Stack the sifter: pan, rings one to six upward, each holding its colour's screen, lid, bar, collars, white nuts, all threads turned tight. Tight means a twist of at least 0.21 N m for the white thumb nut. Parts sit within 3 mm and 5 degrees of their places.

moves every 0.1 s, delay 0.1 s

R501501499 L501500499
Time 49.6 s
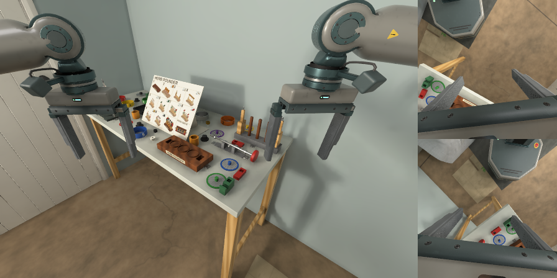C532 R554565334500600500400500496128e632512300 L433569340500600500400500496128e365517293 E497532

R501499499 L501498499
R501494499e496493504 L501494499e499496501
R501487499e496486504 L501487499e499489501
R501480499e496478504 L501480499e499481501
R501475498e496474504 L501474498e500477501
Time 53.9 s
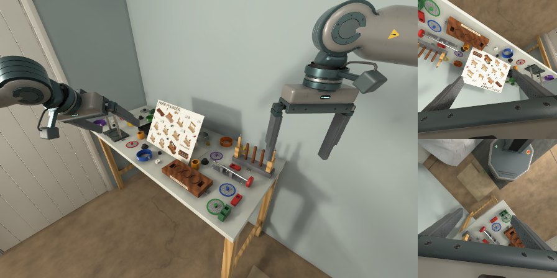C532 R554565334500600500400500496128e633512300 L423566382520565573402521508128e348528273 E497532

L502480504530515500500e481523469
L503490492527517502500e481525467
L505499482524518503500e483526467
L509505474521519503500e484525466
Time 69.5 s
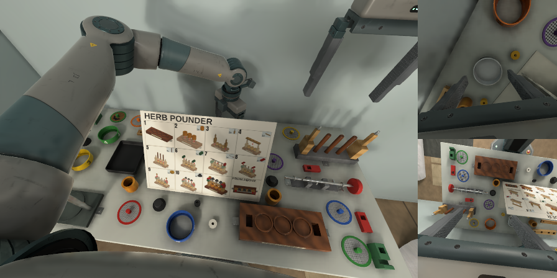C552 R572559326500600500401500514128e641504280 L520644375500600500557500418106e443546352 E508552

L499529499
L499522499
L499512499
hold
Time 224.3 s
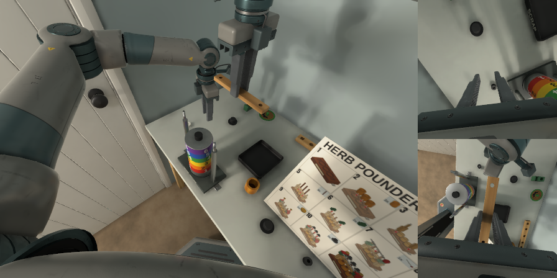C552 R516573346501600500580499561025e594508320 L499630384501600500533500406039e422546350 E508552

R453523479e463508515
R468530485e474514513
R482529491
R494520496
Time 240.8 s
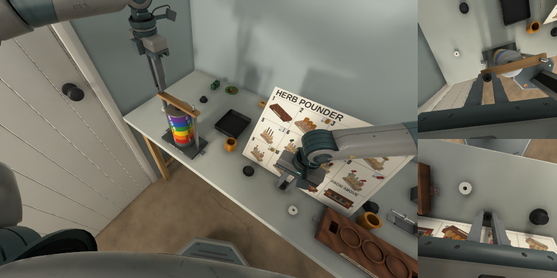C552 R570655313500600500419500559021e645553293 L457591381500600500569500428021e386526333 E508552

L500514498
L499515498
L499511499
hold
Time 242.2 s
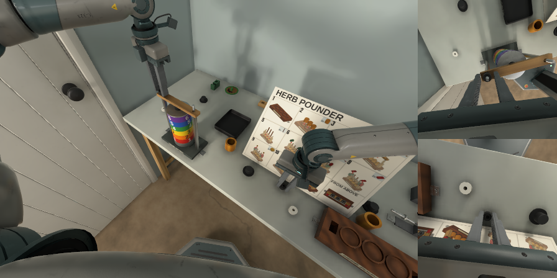C552 R570652313500600500420500559021e646550291 L457594381500600500569500428035e386527333 E508552

R495444502e500465497 L491453522
R483445509e487462512 L485462537
R470450517 L480479549500500500508
R459458524 L479507551
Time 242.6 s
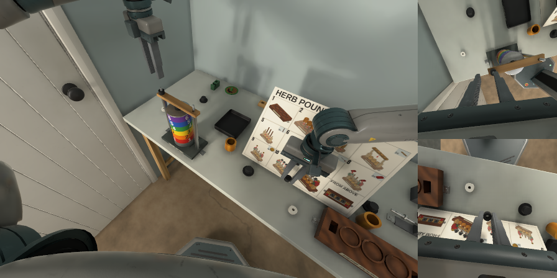C552 R567634316499600500420499559021e643538295 L453579391500600500569500428035e390522336 E508552

R454462526 L480532546
R452465527 L485550536
R452465526e456476534 L488558527e510529511
R451466526e455476531 L490562522e509530510
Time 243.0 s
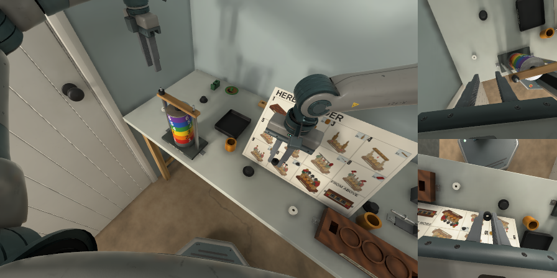C552 R551620325500600499420500559021e629529307 L447590406500600499569500428043e395530339 E508552

R452466527501499500500 L491563520
R452466527 L492563520501501500500
R452466528 L492563520
R452466527 L493561519
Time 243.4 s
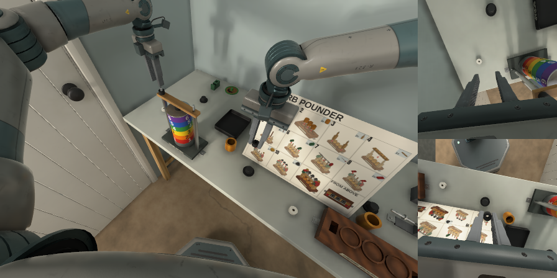C552 R534608335500600499419501559021e612521316 L444612414500600500569500428043e399541343 E508552

R453467527e454484518 L493557517
R453466526e453484516 L494547514
R453466526e452485514 L495536510
R452466526e451487512 L498521506
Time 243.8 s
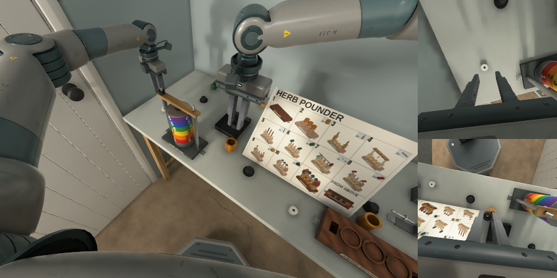C552 R517596345500600499419501559021e595515322 L442632420500600499569500427043e404551345 E508552

R453467527
R453469527
R456475525
R463488520
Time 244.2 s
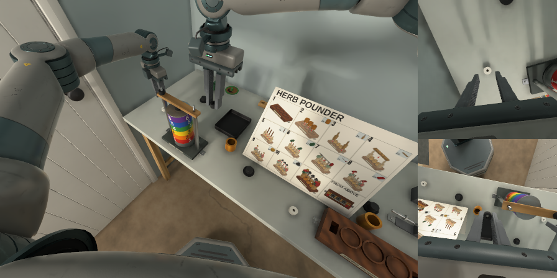C552 R500585355500600499419501559021e577511326 L441636421500600500569500427043e405553345 E508552

R474500515
R486505508
hold
L501498498
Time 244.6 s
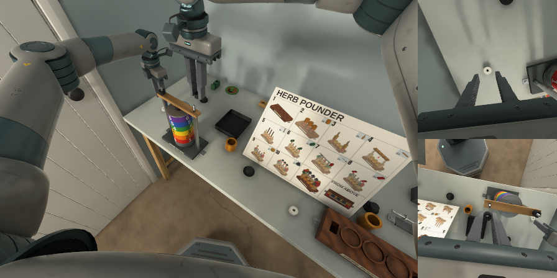C552 R491584360500600500419501559021e570512327 L442636421500600500569500427043e405553345 E508552

hold
hold
hold
hold
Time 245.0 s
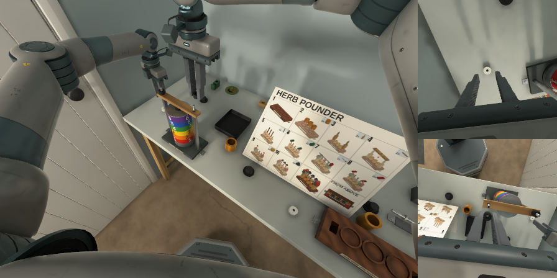C552 R491584360500600500419500559021e569512327 L441636421500600500569500427043e404553345 E508552

R502499499
L502498498
hold
hold
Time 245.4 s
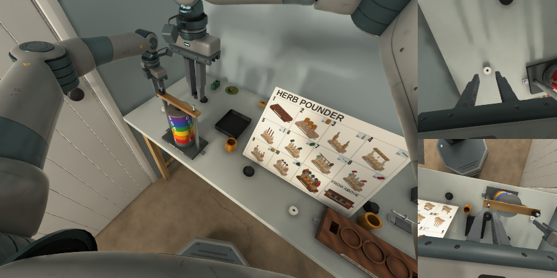C552 R491584360500600500419500559021e570512327 L442636421500600500569500427043e404553345 E508552

hold
R495503492 L500514499
R491508486 L498529498
R491510486 L498541497
R496510492 L499540498
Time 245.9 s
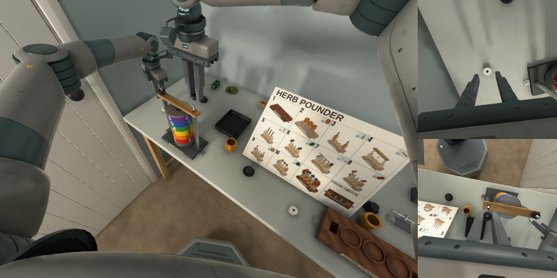C552 R489586358500600500419500559021e568513328 L441642421500600500569500427043e405557345 E508552

R500507497 L501533498
R502506499 L501523499
R501506499 L501512499
R501506498 L500504499
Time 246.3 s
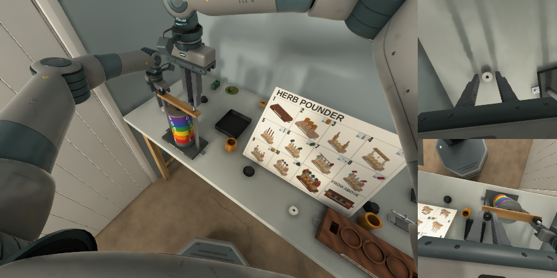C552 R488589357500600500419500559021e568514328 L441654421500600500569500427043e408563345 E508552

R500505498
hold
hold
L501498498500500500478
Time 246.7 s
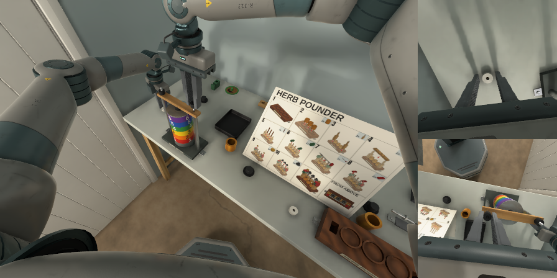C552 R488591357500600500419500559021e568515328 L441655421500600500569500427043e408563345 E508552

hold
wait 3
L501498499500500500494
hold
hold
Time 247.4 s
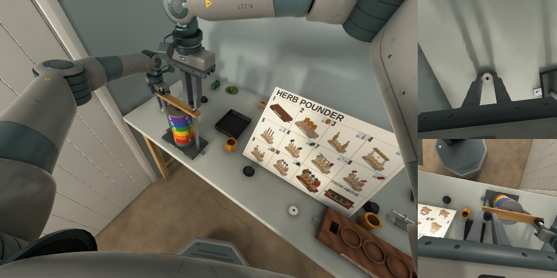C552 R488591357500600500419500559021e568515328 L441655421500600500569500427027e408563345 E508552

L501499498
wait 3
R501507499e499503501
R501514498
R501515498
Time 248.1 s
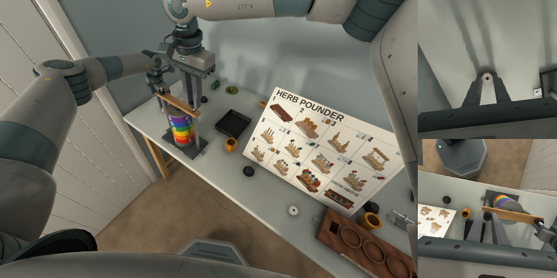C552 R488592357500600500419500559021e568516328 L441655421500600500569500427027e408563345 E508552

R501511499
R501505499
hold
hold
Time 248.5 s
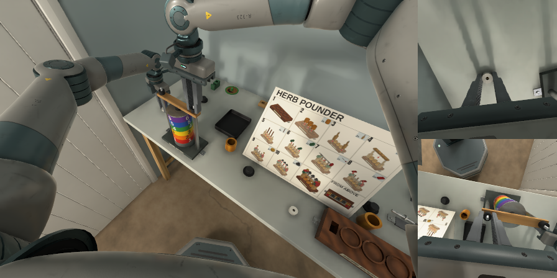C552 R488597356500600500419500559021e568517329 L441655421500600500569500427027e408564345 E508552

hold
R501499499500500500514
hold
hold
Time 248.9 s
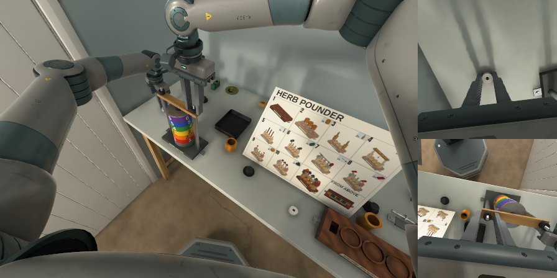C552 R488597356500600500419500559035e568517329 L441655421500600500569500427027e408564345 E508552

hold
R501491499 L500491499
R501477499 L501479499
R505460497 L503463499
R512449492 L507451498
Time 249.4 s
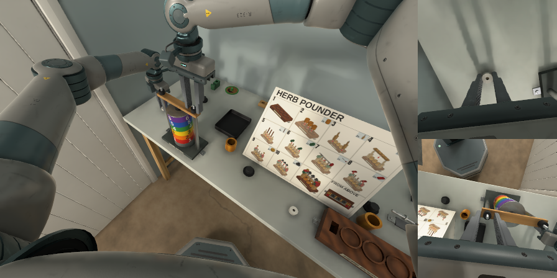C552 R488592357500600500419500559035e568514328 L441651421500600500569500427027e406560345 E508552

R523459487 L515445499
R534484482 L525446500
R537515482500500501509e537505496 L534452501500500501500
R533540484 L539459501
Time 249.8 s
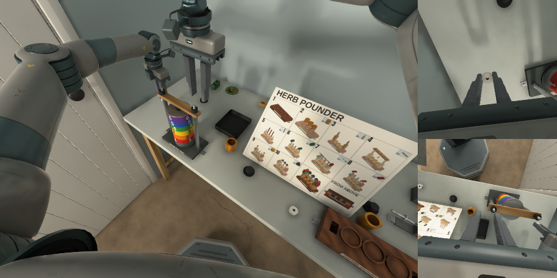C552 R496581353500600500419500559037e579509325 L447633422500600500569500427027e409551347 E508552

R525553487 L538467501
R519557489 L532474501
R514551491 L522483500
R512542492 L512490499
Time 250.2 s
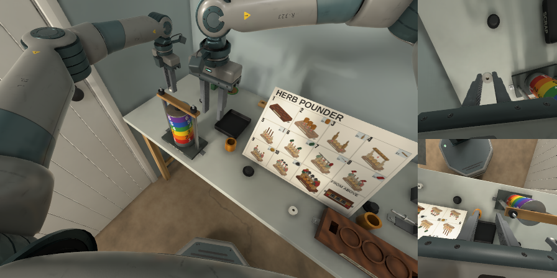C552 R505599348499600500419499559044e587519326 L459622422499600500569501427027e416546349 E508552

R509529494
R505515496e501508502
hold
hold
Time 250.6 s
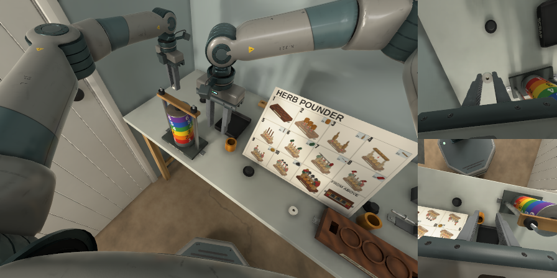C552 R507609347499600500419500559044e588522327 L461620422499600500569501427027e417545349 E508552

hold
hold
B496498500
B485494500
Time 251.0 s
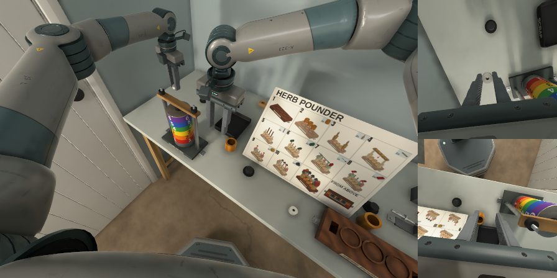C552 R507609347499600500419500559044e588522326 L461621422499600500569501427027e417546348 E508552

B470487500
R502497494501500500500 B458482500
B453480500
L502496496 B457482499
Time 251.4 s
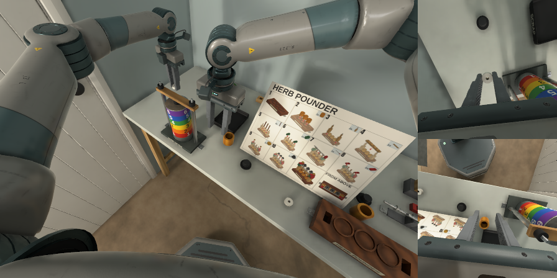C552 R508609346500600500419500559044e590522323 L461620421499600500569500428027e417545345 E508552

B468487499
B484493500
hold
hold
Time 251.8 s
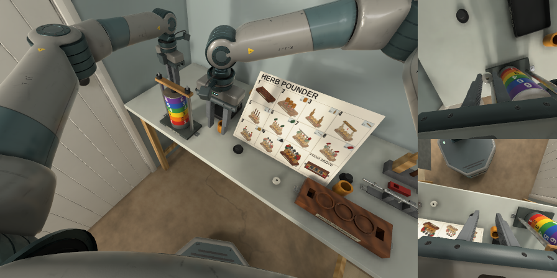C552 R507609348499600501419499559044e588523329 L461620424499600501569501428027e418546351 E508552

hold
hold
hold
hold
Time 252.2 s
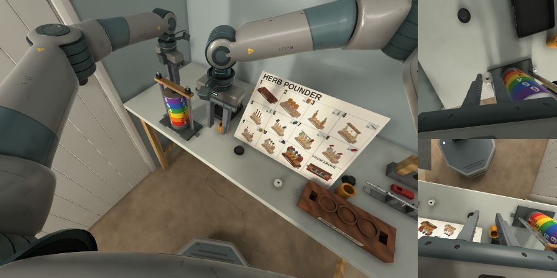C552 R507609346500600500419500559044e588522326 L461621422499600500569501427027e417545348 E508552

hold
hold
hold
hold
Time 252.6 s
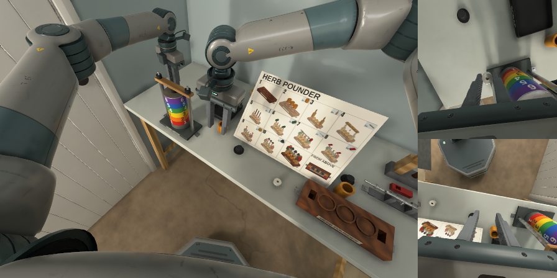C552 R507610347500600500419500559044e588522327 L461621422499600500569501427027e417546349 E508552

hold
R513504492500501500500 L501484498
R526511486500502500500 L501470498
R542518479500504500500 L501452498500499499500
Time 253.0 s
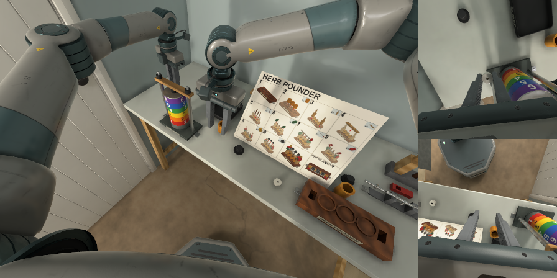C552 R510610346500600500419500559044e592523326 L461618422499600500569501427027e417543349 E508552

R550521474500504500500 L501444497500496500500
R554523472500505500500e548512482 L500441495500484500500
R555524471500505500500e548512479 L498447492499470500500
R555525471500505500500e549513476 L497458490499458500500
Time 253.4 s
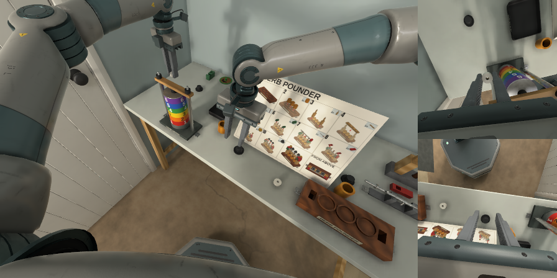C552 R526618337500600500423499563044e609526320 L461600422500600501577500436027e416533347 E508552

R555524471499505500500 L496470489500452500500
R554524471499504499500 L496479489500450500500
R554524472499505499500 L495484489500449500500
R552523473500504499500 L496488489500449500500
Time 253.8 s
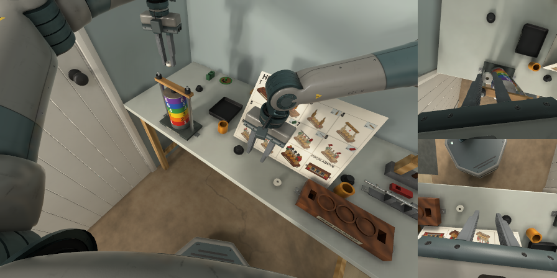C552 R546627327500600500426500568044e627533309 L459589418500600500599500488027e413528346 E508552

R549522474500504500500e543516463 L496490489500449500500
R542518477500504500500e534512467 L495492489500449500500
R533514482 L495493489500449500500
R519507489500502499500 L495494489500449500500
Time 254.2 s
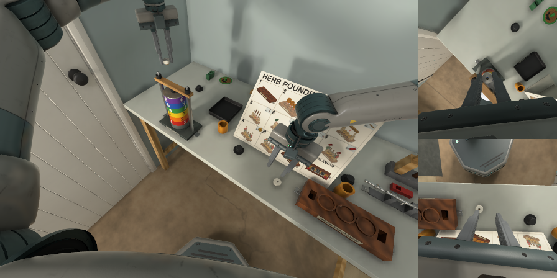C552 R562635319499600500430499571044e640537297 L457586415500600500587500549027e409525344 E508552

R508503495 L495496489500448500500e495493497
L495497489499448500500e494493495
L495497489499449500500e494494495
L496497489500451500500e495493496
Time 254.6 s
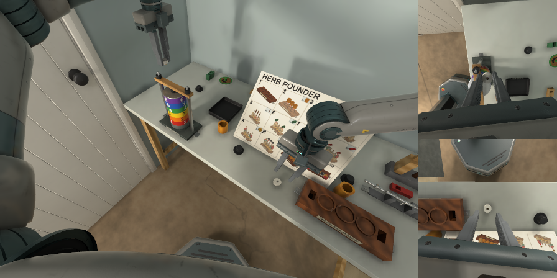C552 R566636317500600500431500572044e642538295 L456585412500600500541500591027e406522342 E508552

L496497490500453500500
L496498491500460500500
L497498493500469500500
L498499495500481500500
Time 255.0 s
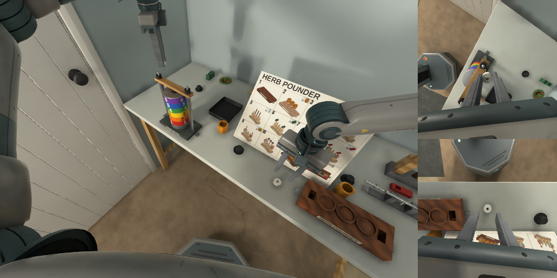C552 R566636317500600500431500572044e642538295 L455584409500600500488500599027e403520340 E508552

hold
hold
hold
hold
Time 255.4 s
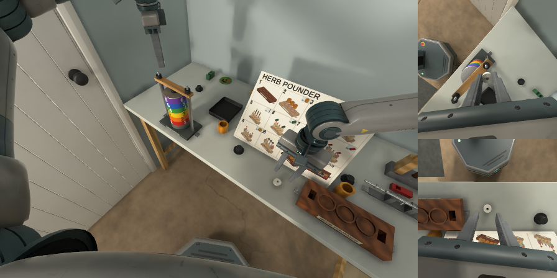C552 R566636317500600500431500572044e642538295 L454584408500600500476500597027e402520340 E508552

hold
hold
L499499499
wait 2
R500515500 L490505496
R500530501 L483511494
R500541500 L483513494
R499540500 L491511497
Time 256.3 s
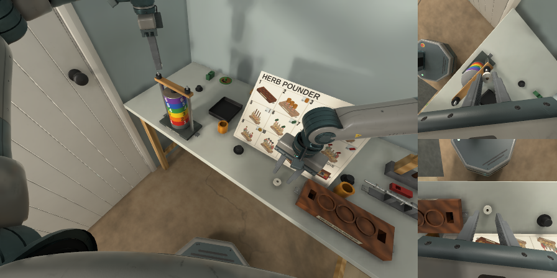C552 R566645318500600500431500572044e641544297 L450587407500600500476500597027e398521339 E508552

R499533499e495522507 L497508498
R500525499e496515506 L500506499
R500514499 L501504498
L500503498
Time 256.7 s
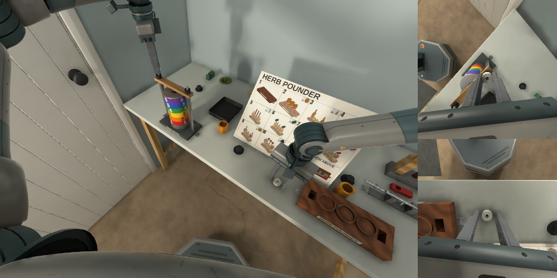C552 R566655317500600500431500572044e640550299 L449590407500600500476500597027e397523339 E508552

hold
hold
L500501499
R500499499500500500478
hold
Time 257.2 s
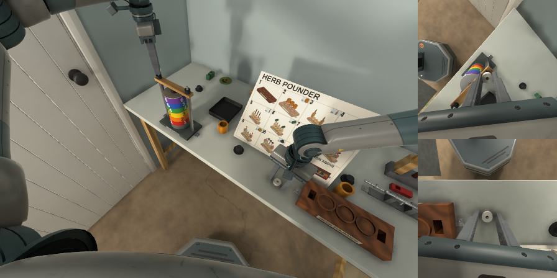C552 R566655318500600500431500572043e640551299 L450591407500600500476500597027e397523339 E508552

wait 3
R500499499500500500495
hold
hold
L499499499500508500500
L499501499500523500500
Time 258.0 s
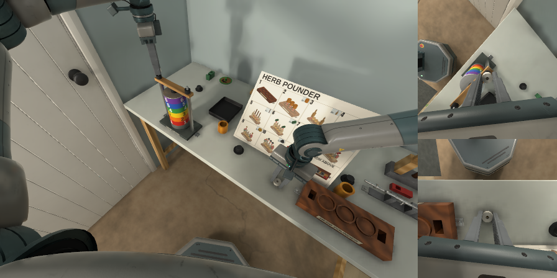C552 R566655318500600500431500572026e640550299 L450591407500600500477500597027e397523339 E508552

L499502499500537500500
L499503499500545500500
L499502498500547500500
L499501499500547500500
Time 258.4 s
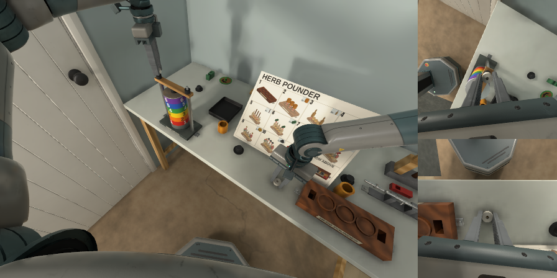C552 R566655318500600500431500572026e640550299 L449592407500600500521500598027e397526339 E508552

L499501499501547500500
L499501499500547500500
L499502499500547500500
L499502499500547500500
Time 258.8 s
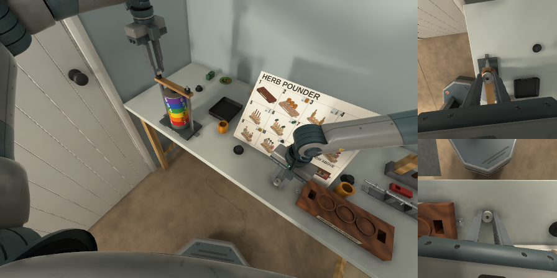C552 R566655318500600500431500572026e640550299 L450592407500600500571500571027e397528340 E508552

L499502498500547500500
L499501498500547500500
L499501498500546500500
L499502498500546500500
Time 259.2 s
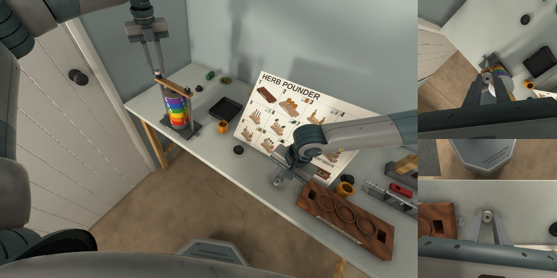C552 R566655318500600500431500572026e640551299 L450592407500600500598500520027e396529340 E508552

L499502498500547500500
L498502498500547500500
L498502498500547500500
L498501498500547500500
